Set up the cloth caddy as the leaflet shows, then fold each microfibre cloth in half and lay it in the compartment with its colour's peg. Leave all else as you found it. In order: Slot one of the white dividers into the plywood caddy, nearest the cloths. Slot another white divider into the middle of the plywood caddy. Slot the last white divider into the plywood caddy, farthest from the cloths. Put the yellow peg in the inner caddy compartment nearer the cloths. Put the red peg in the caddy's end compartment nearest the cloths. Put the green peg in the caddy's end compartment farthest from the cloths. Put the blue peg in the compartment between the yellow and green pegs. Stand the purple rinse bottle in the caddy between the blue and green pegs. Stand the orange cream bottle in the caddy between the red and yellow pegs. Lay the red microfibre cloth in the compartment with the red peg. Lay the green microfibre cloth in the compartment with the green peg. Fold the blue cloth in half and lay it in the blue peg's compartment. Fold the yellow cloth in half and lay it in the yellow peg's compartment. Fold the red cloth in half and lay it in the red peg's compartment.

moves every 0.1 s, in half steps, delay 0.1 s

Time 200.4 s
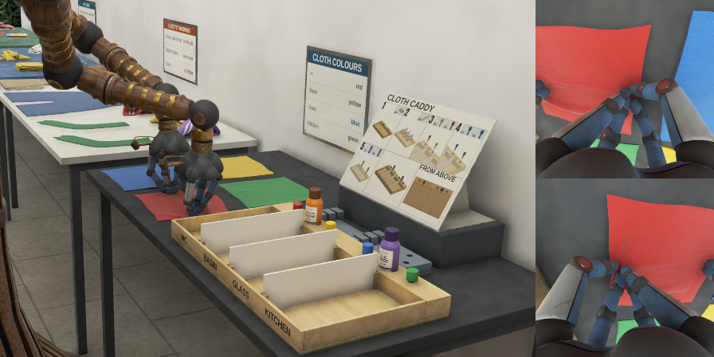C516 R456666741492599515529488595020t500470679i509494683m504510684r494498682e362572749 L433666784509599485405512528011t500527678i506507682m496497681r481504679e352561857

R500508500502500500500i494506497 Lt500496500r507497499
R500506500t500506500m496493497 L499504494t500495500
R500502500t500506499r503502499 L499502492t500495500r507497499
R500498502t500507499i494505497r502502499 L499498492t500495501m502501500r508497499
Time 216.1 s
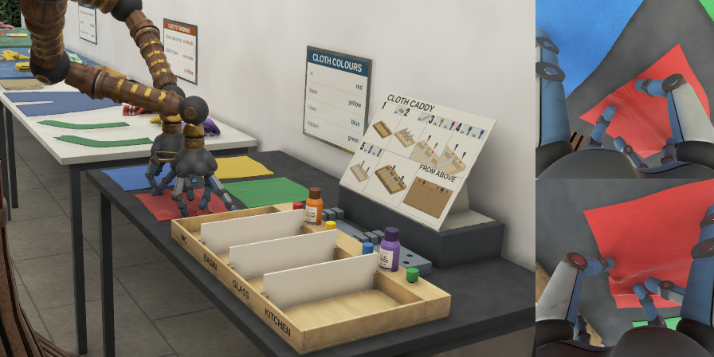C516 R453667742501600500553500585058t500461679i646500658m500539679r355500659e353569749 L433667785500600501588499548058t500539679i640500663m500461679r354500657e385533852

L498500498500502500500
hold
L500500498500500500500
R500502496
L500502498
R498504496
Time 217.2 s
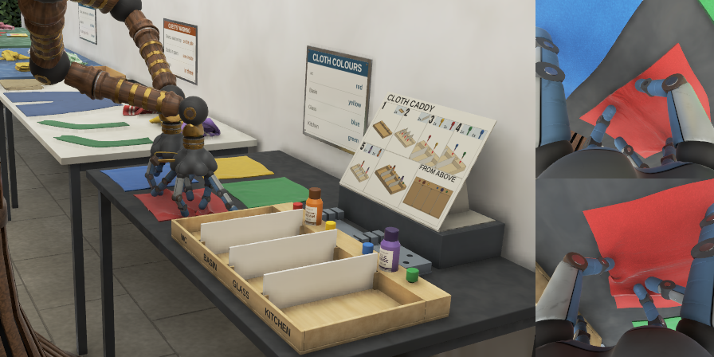C516 R454667742501600500553499585058t500461679i646500658m500539679r355500659e353569749 L433667785501600501588499548058t500539679i640500663m500461679r354500657e385533852

hold
Rm501501501
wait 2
R498504496t500505500m500495500 Lt500495500m500505500
Rt500511500m500490500 Lt500489500m500511500
Rt500512500m500492500 Lt500491500m500512500
Rt500507500m500498500 L498504498t500501499m500513499
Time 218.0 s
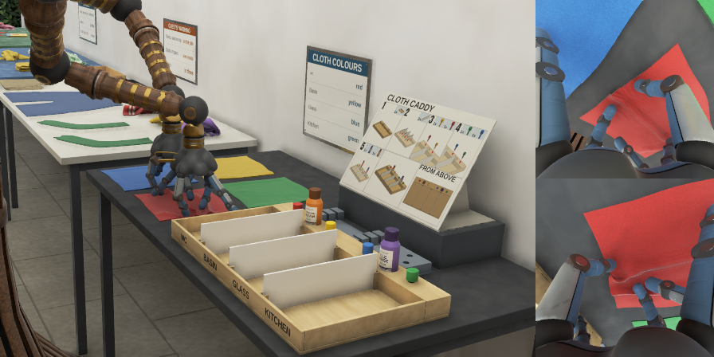C516 R454667742501600500553499585053t500465679i646500658m500538679r355500659e353569749 L433667785501600501588499548055t500537680i640500663m500463679r354500657e385533852

R497506494t500508496i498500501m501484494r501500501 L496504496t500492497m500508497r501500501
Rt500515491i495500504m501472487r504500504 Lt500483493i502500498m500517491r506500505
R497504494t500520488i492500507m500464481r508500507 Lt500474489i499500501m500526484r507500506
Rt500514492i492500506m500476487r509500507 Lt500479490i495500504m500524485r508500506
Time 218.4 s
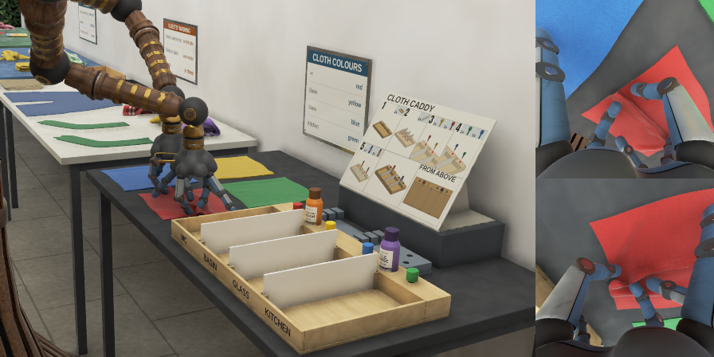C516 R453667742501600500553500585017t500482673i642500660m500518672r357500661e352569749 L433667785501600501588499548023t500524676i639500664m500481674r357500660e385533852

Rt500507497i492500506m500489495r508500506 Li494500504m500515491r508500506
R500502498i492500506r508500506 Lt500495499i494500504m500506498r508500506
R500504498t500506498i492500505m500492497r508500505 Lt500510506i509500492m500487509r493500495
R500504498t500508498i492500505m500493499r508500505 L500500496t500501501i505500496m500499503r497500498
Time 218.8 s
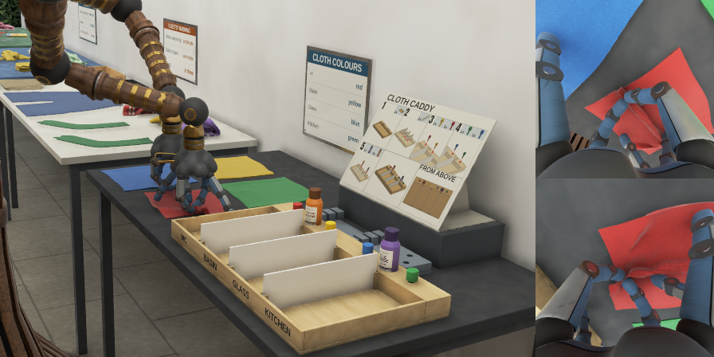C516 R453668742501600500553500585000t500488671i634500667m500507667r366500667e353569749 L433667785501600500588499548000t500512671i632500668m500495666r365500666e385533852

R500504498t500506500i492500505m500498503r505500503 L500502496t500494498i498500501m500506499r504500503
R500506496t500505501i492500505m500501505r506500503 Lt500506504i507500494m500487508r494500495
R500500498t500504501i492500504m500502505r506500503 Lr492500493
R500500498i495500502m500501504 L500498498t500511505m500482509
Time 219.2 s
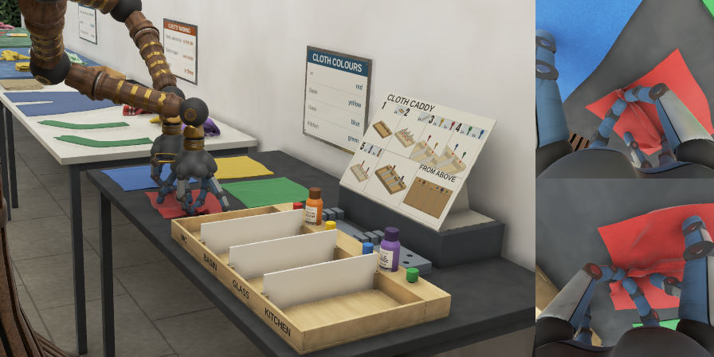C516 R453668742501600500553500585000t500488675i624500674m500507671r375500673e353569748 L432667785501600501588499548008t500516675i639500663m500488674r361500663e385534852

Rt500505499m500498501r505500502 Lt500508503m500492503
Ri496500501r505500502 Lt500506503m500493503r496500496
Ri496500502m500496499r505500502 Lt500507503m500493502
Rm500497499r504500502
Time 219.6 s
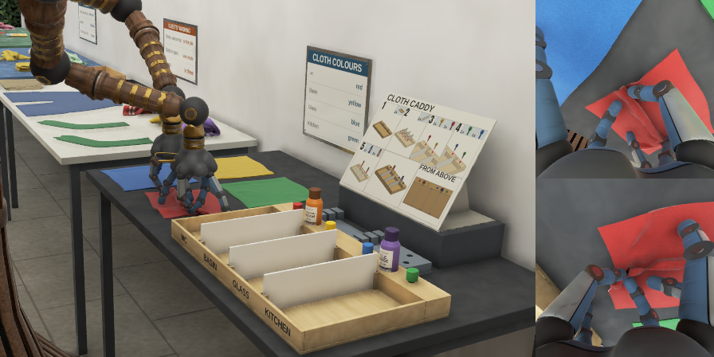C516 R453667742501600500553500585000t500491676i618500676m500510675r382500676e353569749 L433667785501600500588499548023t500521677i645500658m500479678r358500661e385533852

Rt500501500m500498500r502500501 Lt500507503m500493502
Rt500500501i503500499m500500501r498500499
Rt500499501i507500497m500502501r493500496
Rt500498501i511500494m500502501r489500494 Lt500506503m500495502
Ri512500493m500502501r487500493 Lm500496503
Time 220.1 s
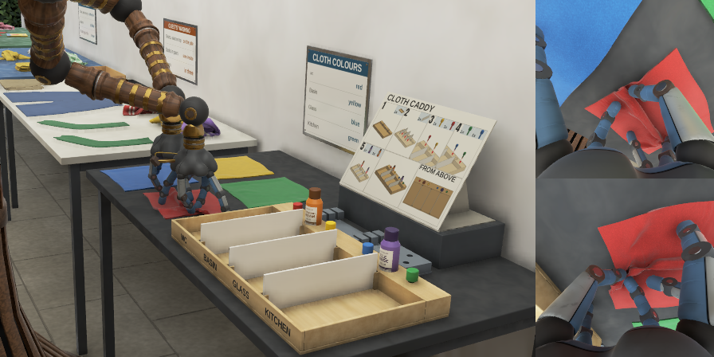C516 R453667742501600500553500585000t500491677i619500676m500511676r382500676e353569749 L433667785501600500588499548028t500523678i645500658m500476678r357500660e385533852

Rt500497502i512500493r488500493
Rt500499501i511500493m500500501r489500493
Rt500505497i505500496m500490495r494500496 Lt500505503
Rt500512492i499500500m500480487r501500501
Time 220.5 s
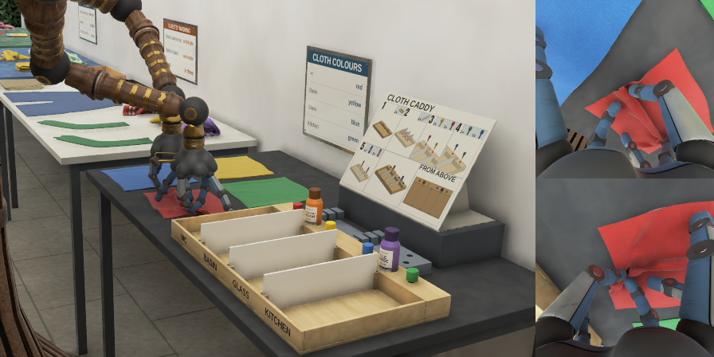C516 R453667742501600500553500585001t500491676i634500668m500511676r368500668e353569749 L433667784501600500588499548028t500524678i645500658m500476679r357500660e385533852

Rt500517489i494500504m500474482r508500505 L500502498
Ri492500505m500475482
Ri492500505r508500505 L500502498
Ri492500505r508500505
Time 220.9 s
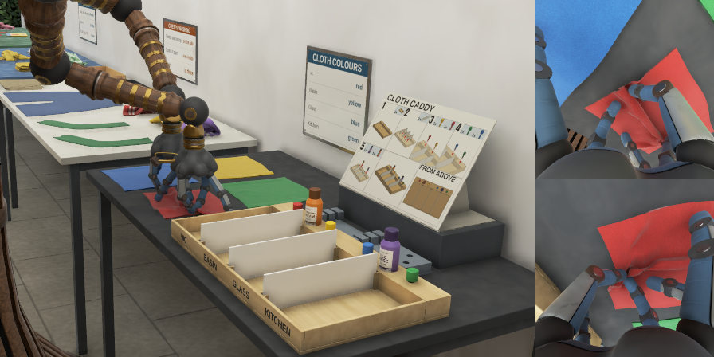C516 R454667742501600500553500585000t500492676i630500669m500510676r371500670e353569749 L433667784501600500588499548028t500524679i645500658m500476679r357500660e385533852

Ri491500505r509500505
Ri492500504r508500504 Lm500497501
hold
Ri496500502r504500502 L500500498
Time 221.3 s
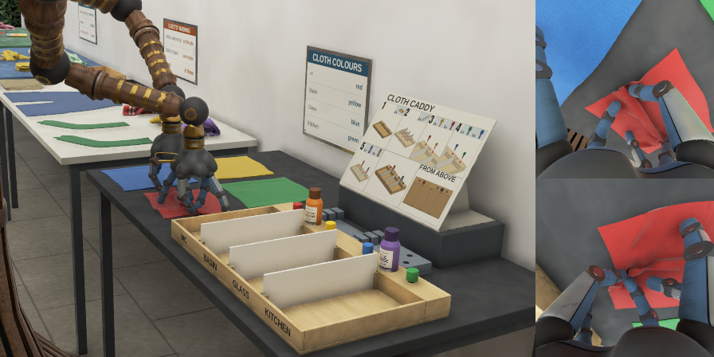C516 R454667742501600500553500585000t500492676i620500675m500510676r381500675e353569749 L433667784501600501588499548029t500524679i645500658m500476679r357500660e385533852

Ri497500501
L500502500m500498501
Lt500503501m500499500
hold
hold
Lm500501500
L500502498t500503501
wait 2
Lt500502501m500501500
hold
Lm500502499
Lt500501501
hold
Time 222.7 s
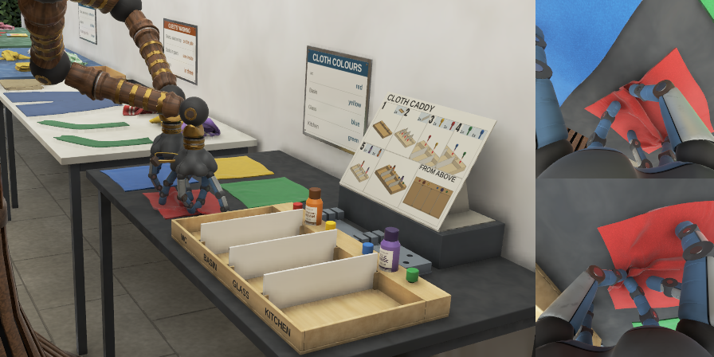C516 R454667742501600500553500585000t500492676i616500677m500510676r384500677e353569749 L432667784500600500588499548030t500525679i645500658m500475679r357500660e385533852

hold
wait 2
L500504498
hold
L498502498
